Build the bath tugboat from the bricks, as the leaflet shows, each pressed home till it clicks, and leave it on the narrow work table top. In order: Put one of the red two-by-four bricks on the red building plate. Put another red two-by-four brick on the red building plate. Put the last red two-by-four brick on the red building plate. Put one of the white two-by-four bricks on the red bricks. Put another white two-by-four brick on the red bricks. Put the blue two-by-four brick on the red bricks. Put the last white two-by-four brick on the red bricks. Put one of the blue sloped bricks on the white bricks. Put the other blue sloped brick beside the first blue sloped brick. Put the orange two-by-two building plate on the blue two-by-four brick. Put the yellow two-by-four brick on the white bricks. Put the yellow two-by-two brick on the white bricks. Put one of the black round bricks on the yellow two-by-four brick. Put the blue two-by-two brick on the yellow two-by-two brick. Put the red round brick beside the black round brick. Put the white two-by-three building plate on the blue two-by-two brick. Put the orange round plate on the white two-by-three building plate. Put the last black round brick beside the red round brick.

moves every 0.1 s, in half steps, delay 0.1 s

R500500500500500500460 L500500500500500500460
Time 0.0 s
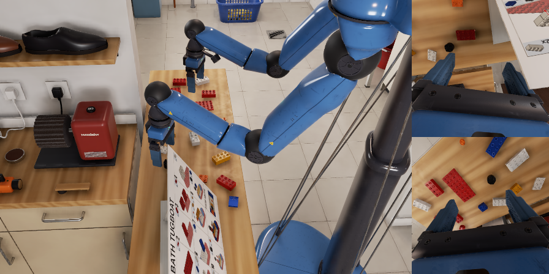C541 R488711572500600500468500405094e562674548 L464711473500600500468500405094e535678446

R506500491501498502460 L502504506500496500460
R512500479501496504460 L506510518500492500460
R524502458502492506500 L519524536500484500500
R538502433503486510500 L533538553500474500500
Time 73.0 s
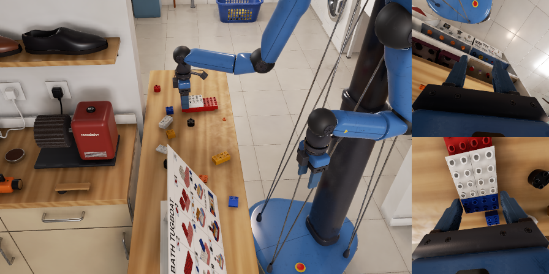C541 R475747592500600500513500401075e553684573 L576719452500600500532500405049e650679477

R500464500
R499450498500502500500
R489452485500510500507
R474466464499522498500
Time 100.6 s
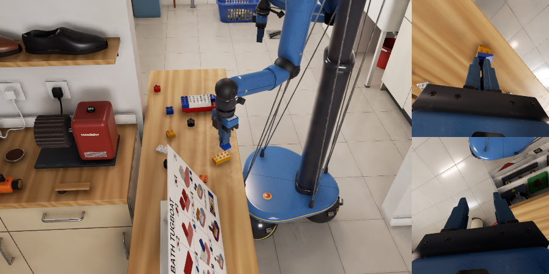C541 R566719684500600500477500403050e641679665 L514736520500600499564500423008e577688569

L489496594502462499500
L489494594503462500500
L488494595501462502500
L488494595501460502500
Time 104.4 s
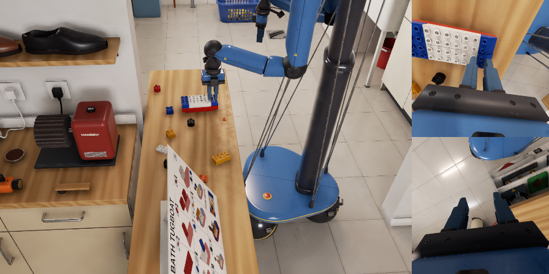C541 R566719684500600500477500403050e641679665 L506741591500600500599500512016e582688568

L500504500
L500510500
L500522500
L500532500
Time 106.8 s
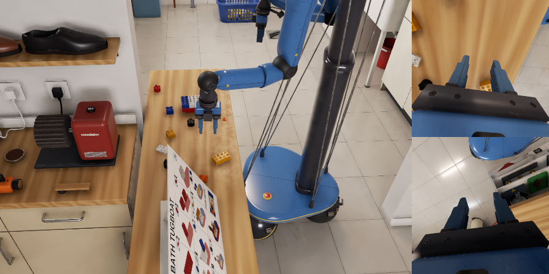C541 R566719684500600500477500403050e641679664 L499742529500600501600500496043e570687565

L490506394499508498500
L490506394500508500500
L490506394498506501500
L488506395497506500500
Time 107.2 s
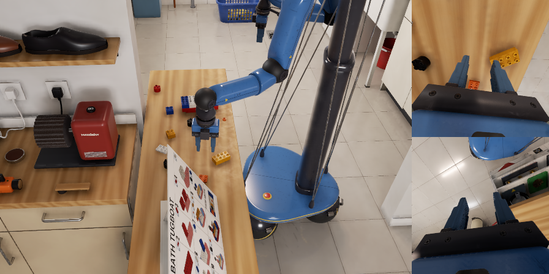C541 R566719684500600500477500403050e641679664 L497743506500600501600500490043e560685555

L488506402497508500500
L491506413498508501500
L494510437
L495512466
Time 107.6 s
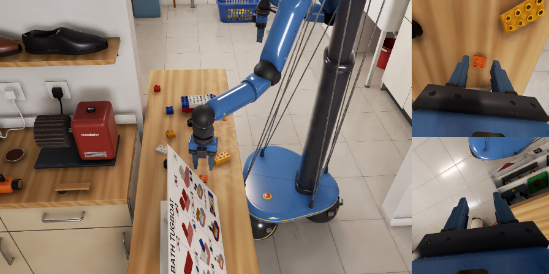C541 R566719684500600500477500403050e641679664 L495745488500600501599500486043e552680543

L499506488
L500500497
hold
hold
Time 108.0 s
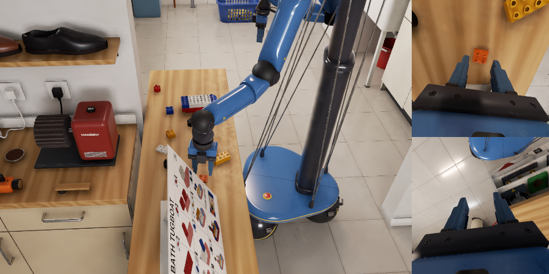C541 R566719684500600500477500403050e641679665 L495746486500600500599500486043e551679542

hold
hold
hold
L497500500
hold
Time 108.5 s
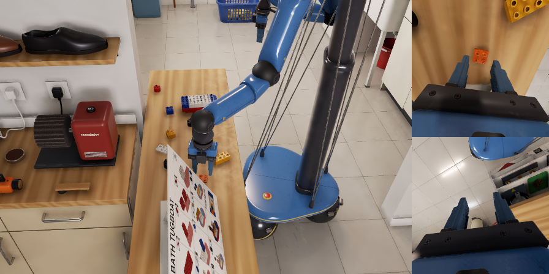C541 R566719684500600500477500403050e641679665 L495746486500600500599500486043e551679542

hold
hold
L502514499
L502528499
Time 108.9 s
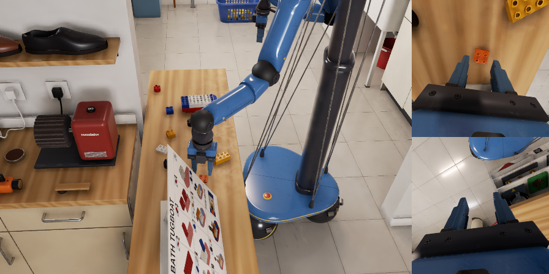C541 R566719684500600500477500403050e641679665 L495748486500600500599500486043e551679542

L500528497
L500524497
L500518500
L501510502500500500460
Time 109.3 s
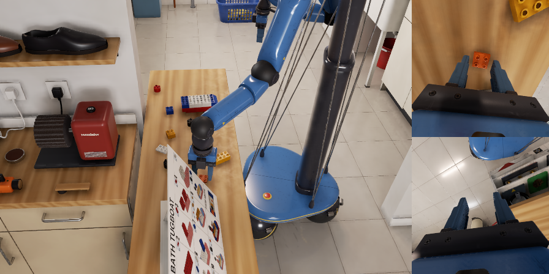C541 R566719684500600500477500403050e641679665 L495753486500600500599500486043e550679541

L501502502500500500460
L501500504500500500460
hold
hold
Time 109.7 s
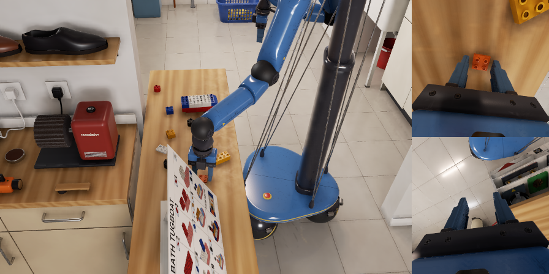C541 R566719684500600500477500403050e641679665 L495754486500600500599500486029e550679541

L500500500500500500471
hold
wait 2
L500486500
L501472502
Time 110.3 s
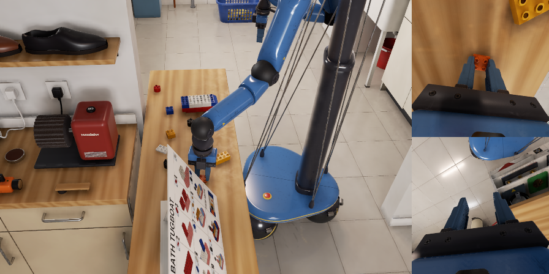C541 R566719684500600500477500403050e641679665 L495753486500600500599500486024e550679542

L499456513500504500500
L494448529500512500500
L487460561499522498500
L483478589500530497500
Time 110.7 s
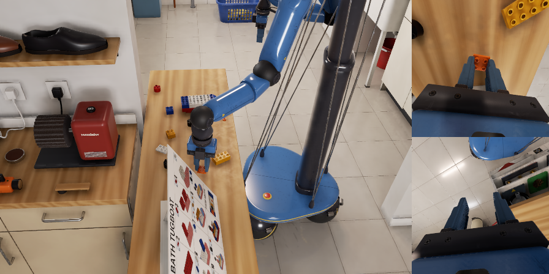C541 R566719684500600500477500403050e641679665 L493743493500600499597500477024e553681547

L481488603502536499500
L479492604501538502500
L479494604500538500500
L481492603502536499500
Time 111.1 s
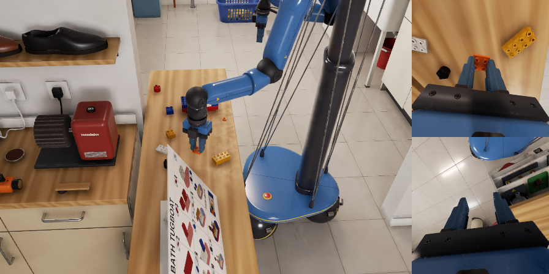C541 R566719684500600500477500403050e641679665 L489741516500600499587499451024e558685557

L481492603503536500500
L481492603503536500500
L481492603502536499500
L478490602500538500500
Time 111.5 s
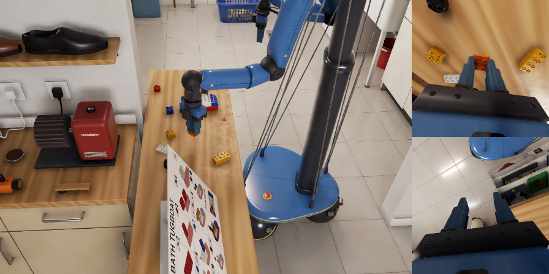C541 R566719684500600500477500403050e641679665 L485739539500600500570499429024e561686564

L478490602501536502500
L481492603503536500500
L481494603502536499500
L481494603502536499500
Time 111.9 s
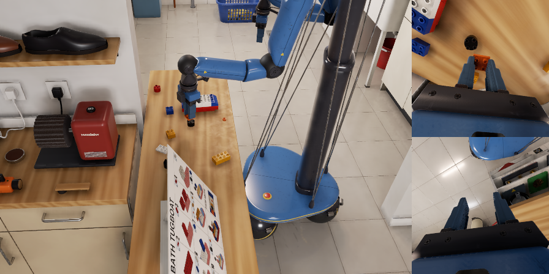C541 R566719684500600500477500403050e641679665 L481737562500600499547499412024e560686568

L481496603502538499500
L478498602501536502500
L479502597501534502500
L482508585502530499500
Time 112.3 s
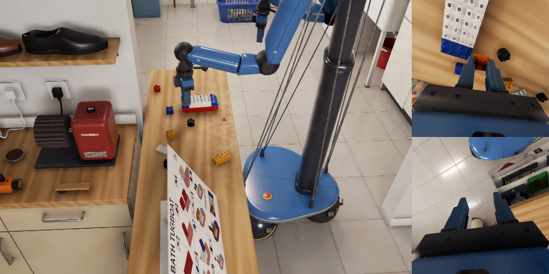C541 R566719684500600500477500403050e641679665 L477737584500600499521499402024e555685573

L490516554502520499500
L496520525501510502500
L499514508
hold
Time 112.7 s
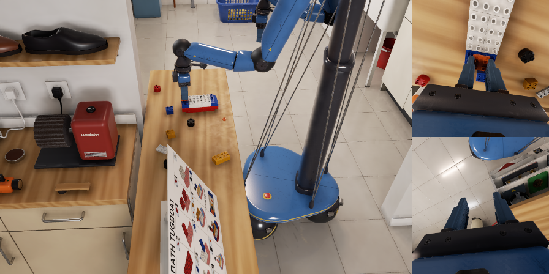C541 R566719684500600500477500403050e641679665 L475740592500600500512500401024e553684575

hold
hold
L502500499
L502502499
L502504499
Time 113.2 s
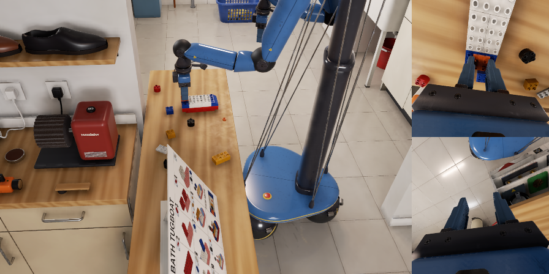C541 R566719684500600500477500403050e641679665 L475741592500600500512500401024e553684575

L502506499
L500508500
L500512500
L500520500
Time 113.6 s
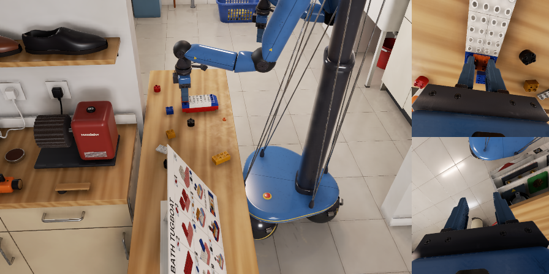C541 R566719684500600500477500403050e641679665 L475742591500600500512500401024e553684575

L500526500
L500512500
L500500500
L500498500
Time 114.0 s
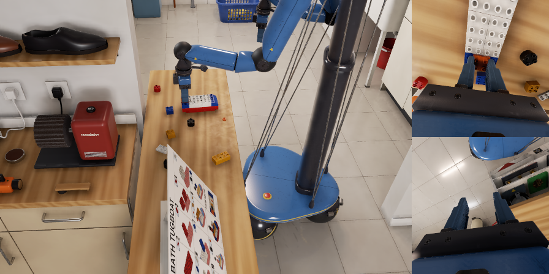C541 R566720684500600500477500403050e641679664 L475743591499600500512500401025e554684575

hold
hold
hold
hold
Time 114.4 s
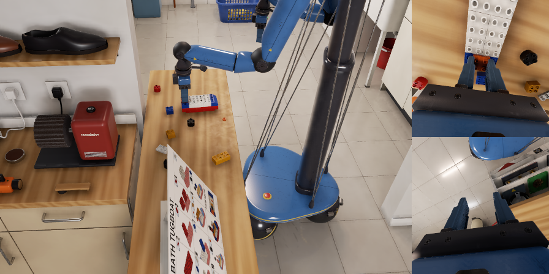C541 R566719684500600500477500403050e641679665 L475743592500600500512500401024e554684575

hold
hold
L500498500
hold
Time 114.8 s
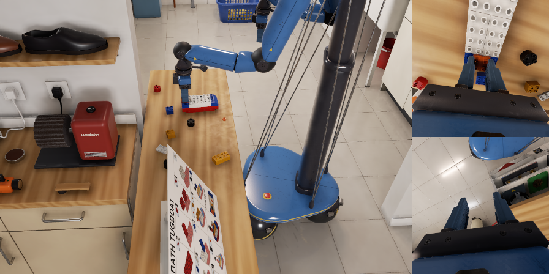C541 R566719684500600500477500403050e641679665 L475743592500600500512500401024e554684575

hold
L500498500500500500511
L500498500
hold
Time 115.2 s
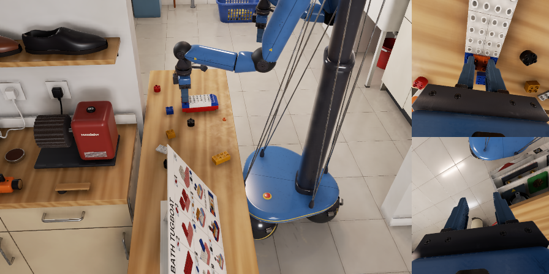C541 R566719684500600500477500403050e641679665 L475743591499600500512500401024e554684575

hold
hold
hold
L502496499
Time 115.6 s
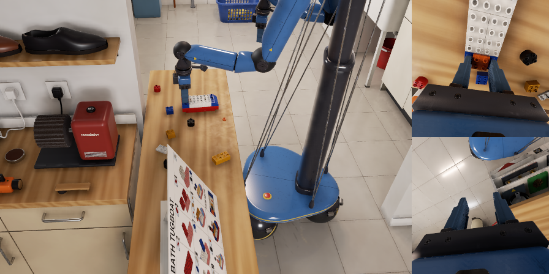C541 R566719684500600500477500403050e641679665 L475742592500600500512500401035e554684575

L504486495
L507476485500498500514
L521476458500494500500
L536480427500490500500
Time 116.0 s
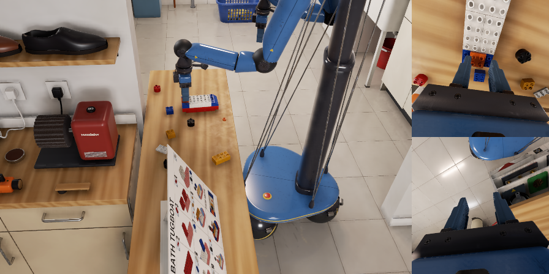C541 R566720684500600500477500403050e641679665 L477738587499600500514500401036e556685573

L545492408500486497500
L547502402499486498500
L548510399500486500500
L548514399500486500500
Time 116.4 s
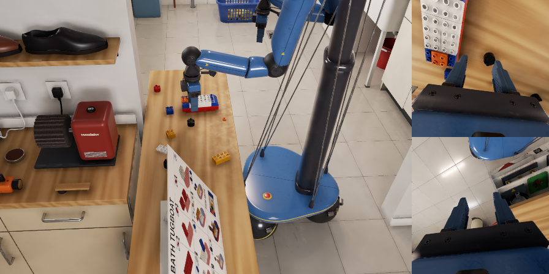C541 R566719684500600500477500403050e641679664 L487738566500600501524501403049e567687569

L548516399499486498500
L548518399497486500500
L548518399497484500500
L548518399499484498500
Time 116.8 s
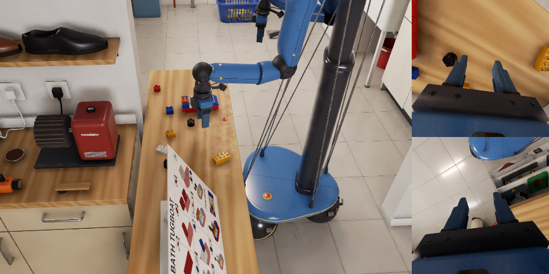C541 R566719684500600500477500403050e641679664 L498742543500600500535500406049e574688568

L546516400500486500500
L546516400498486501500
L546514403497486500500
L540512412497488500500
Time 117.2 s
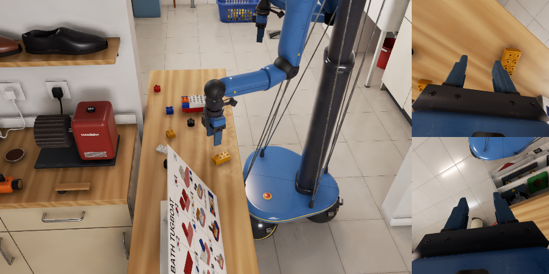C541 R566719684500600500477500403050e641679664 L508745522500600501545501411049e574688566

L529508434499490498500
L519504459499494498500
L510502480
hold
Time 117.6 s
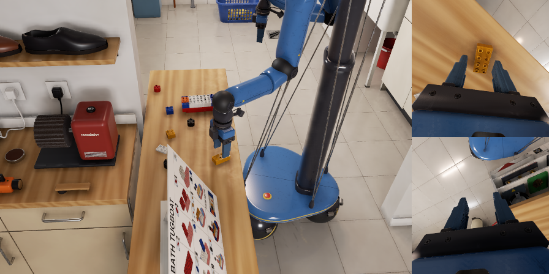C541 R566719684500600500477500403050e641679665 L513746512500600501549501413049e572688564

hold
hold
L499514498
L498528497
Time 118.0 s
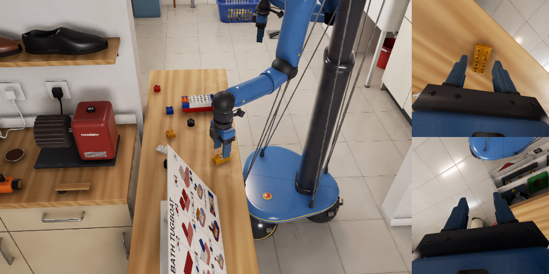C541 R566719684500600500477500403050e641679665 L513747511500600500549500413049e572688564

L498532497500498500500
L498530497498498501460
L499520498498500501460
L500508500500500500460
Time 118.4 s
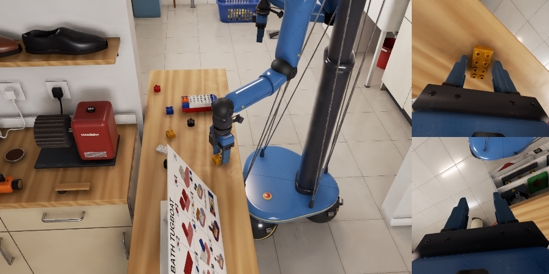C541 R566719684500600500477500403050e641679665 L512754511500600500550500413049e572688564

hold
hold
L501500502500500500466
hold
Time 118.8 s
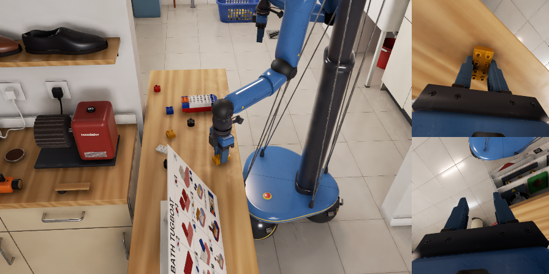C541 R566719684500600500477500403050e641679665 L512754511500600500550500413030e572688564

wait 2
L500486500
L500470503
L495454511500502500500
L492448526500504500500
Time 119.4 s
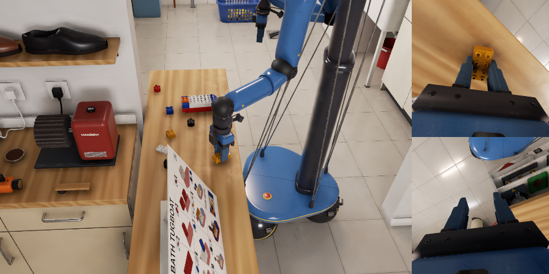C541 R566719684500600500477500403050e641679665 L512749511500600500550500413030e572688564

L483458559500508500500
L475474588502512499500
L470484601502514499500
L466486603500516500500
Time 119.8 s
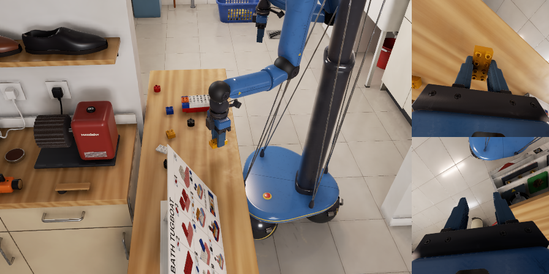C541 R566719684500600500477500403050e641679665 L508741526500600499543499410030e576688568

L468486602501516502500
L470486601503514500500
L471486603503514500500
L468484602503514500500
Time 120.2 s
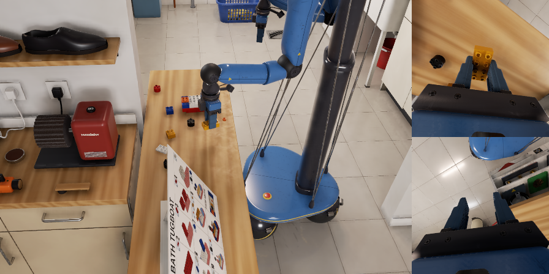C541 R566719684500600500477500403050e641679665 L501738548500600499533499406030e578688569

L466486603503514500500
L467488605502516499500
L467492605500516500500
L468496602501514502500
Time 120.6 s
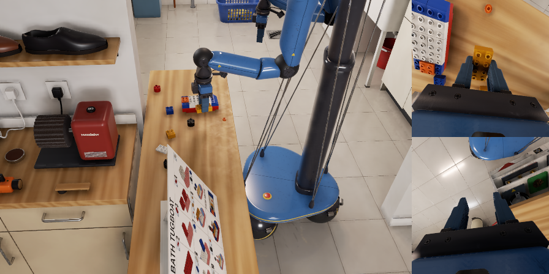C541 R566719684500600500477500403050e641679665 L494735571500600499522499402030e572688570

L469502597503514500500
L473508586503512500500
L482516557502508499500
L490522527
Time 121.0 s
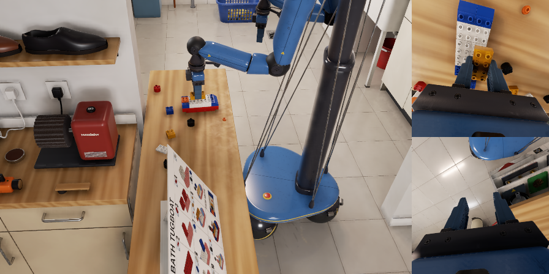C541 R566719684500600500477500403050e641679665 L488736591500600500513500401030e565687573

L497514510501502502500
hold
hold
L500500500
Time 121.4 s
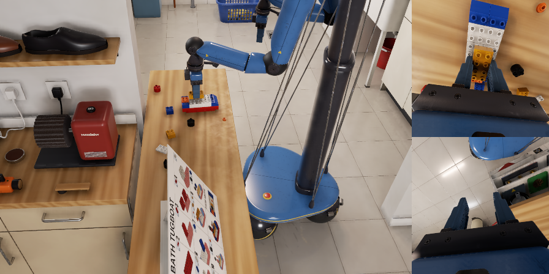C541 R566719684500600500477500403050e641679665 L488739593500600500511500401030e565687573

hold
hold
hold
L500500500
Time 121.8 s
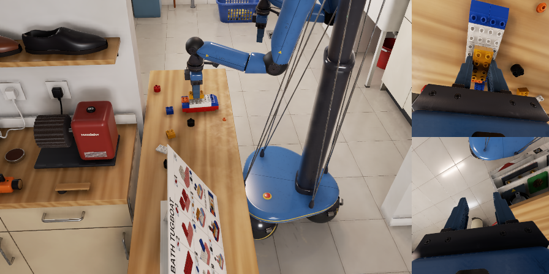C541 R566719684500600500477500403050e641679665 L488739593500600500511500401030e565687573

hold
L500500500
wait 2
L497508500
L497514500
L500512500
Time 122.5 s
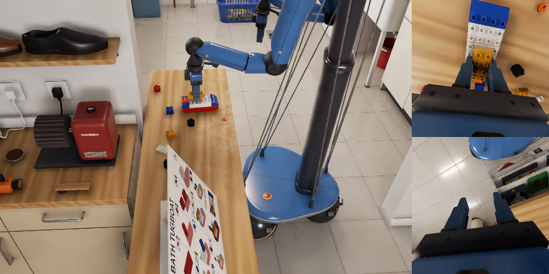C541 R566719684500600500477500403050e641679665 L487740593500600500511500401030e564687573

L500508500
L500510500
L500516500
L500528500
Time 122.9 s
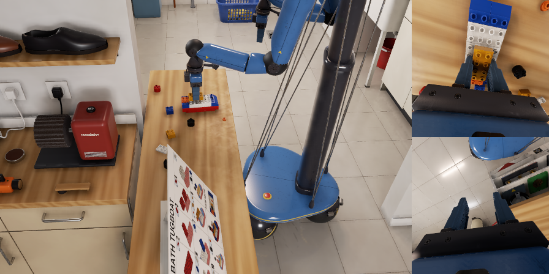C541 R566719684500600500477500403050e641679665 L487741593499600500511500401030e565687573

L500536500
L502524499
L502510499
L502506499
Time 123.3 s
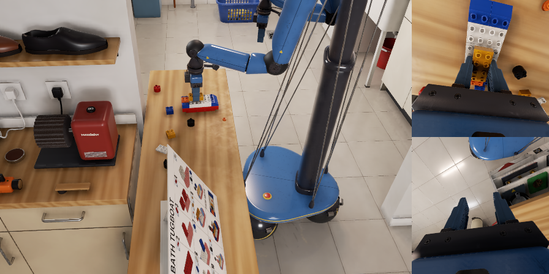C541 R567720684500600500477500403050e641679664 L487742593498600500511500401030e565687573

hold
hold
hold
L500502500
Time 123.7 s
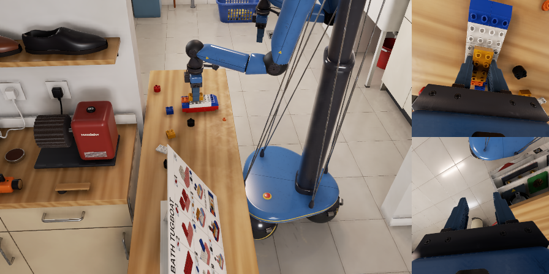C541 R566719684500600500477500403050e641679665 L487742593499600500511500401030e565687573

L500496500
L500494500
L500494500
hold
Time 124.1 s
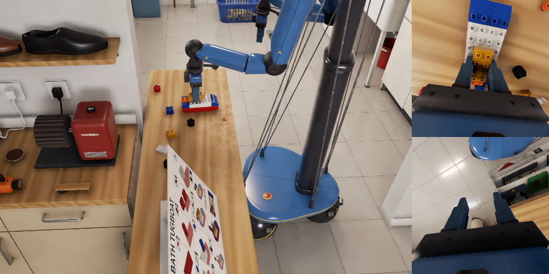C541 R566719684500600500477500403050e641679665 L487741593500600500511500401030e564687573

hold
hold
hold
L500502500
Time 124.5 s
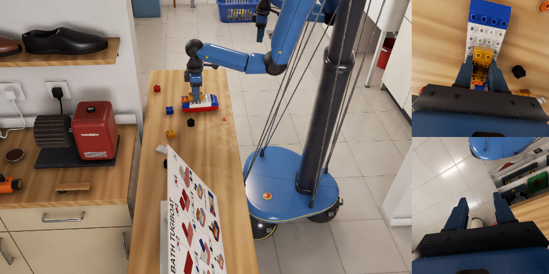C541 R566719684500600500477500403050e641679665 L487741593500600500511500401030e564687573

L500504500
L500504500
L500504500
L500508500
